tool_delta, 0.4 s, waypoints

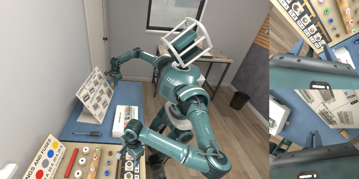R -118 677 1011, 0 100 1, -77 -1 64, 8. L 22 654 362, -1 100 0, -65 -1 76, 70. Base. Camera 847, 4 58 81, 100 -6 0

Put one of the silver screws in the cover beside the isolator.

R592361499500501468492 L500500500 B500500500
